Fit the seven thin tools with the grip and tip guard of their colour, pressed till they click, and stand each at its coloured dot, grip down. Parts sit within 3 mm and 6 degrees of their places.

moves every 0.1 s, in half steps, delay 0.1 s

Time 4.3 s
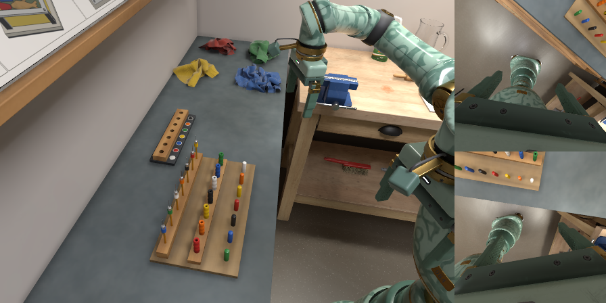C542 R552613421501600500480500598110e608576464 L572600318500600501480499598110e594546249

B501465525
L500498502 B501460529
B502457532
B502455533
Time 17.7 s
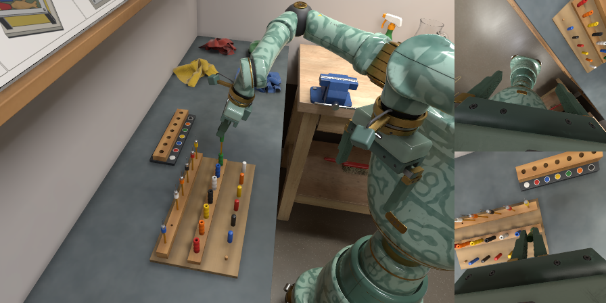C542 R503645427466594506518500598012e557580485 L565600341500600500459500591110e601545278

R498538502
R498524502
hold
hold
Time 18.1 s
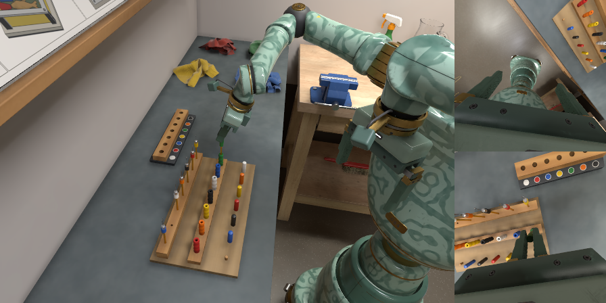C542 R503649427466594506518500598012e557581484 L565600341500600500459499591110e601545278

hold
R500500502
R500480502
R498450502
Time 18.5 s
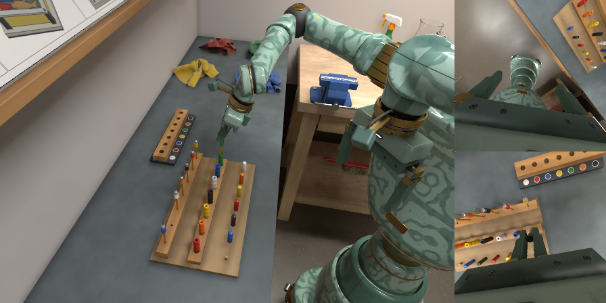C542 R503649427466594506518500598012e557581485 L565600341500600500459500591110e601546278

R498432506
R486446521
R469470539
R451488560
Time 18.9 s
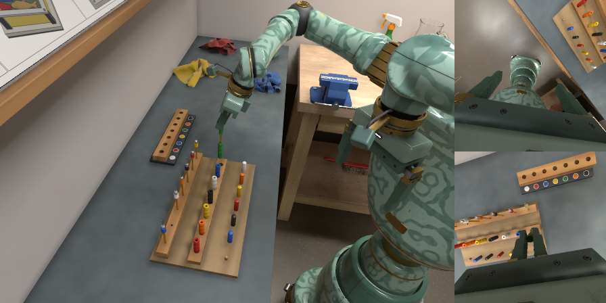C542 R501638429466594506518500598012e559580486 L565600341500600500459500591110e601545278

R438496575
R434500581
R434500583
R434500583
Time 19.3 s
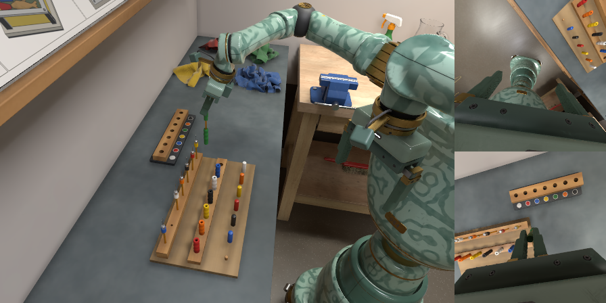C542 R488637444467594506518500598012e561581488 L564600341500600500459500591110e601545278

R432500584
R430500582
R434500579
R440502575
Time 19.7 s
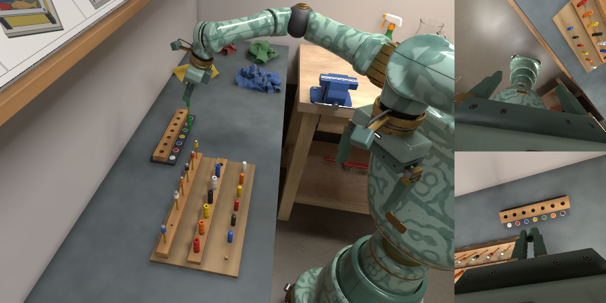C542 R473637463467594506518500598012e558581486 L564600341500600500459500591110e601545278

R447504564e465490467 Le500500502
R463510543
R480512522
R495510508
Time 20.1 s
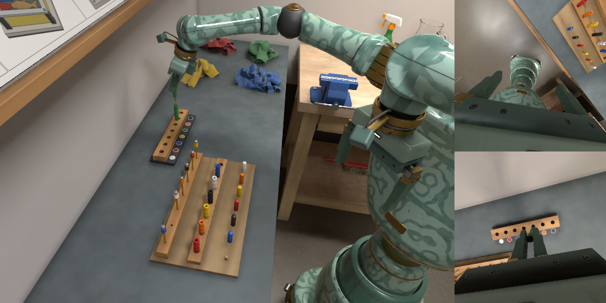C542 R461639476466594506518500598012e552580480 L564600341500600500459500591110e601545278

R500502502500500500500
hold
R500500498
hold
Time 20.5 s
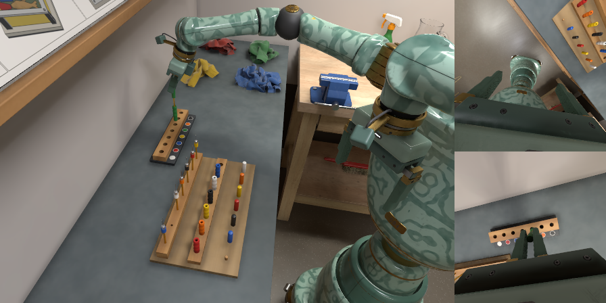C542 R461640478466594506518500598012e551580479 L564600341500600500459500591110e601545278

hold
hold
R500500496
R497502490
R499506492
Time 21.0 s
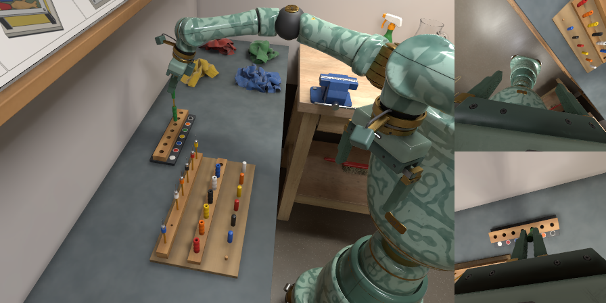C542 R460640477466594506518500598012e551580479 L564600341500600500459500591110e601545278

R502508496
R502510500
R500512500
R500514500
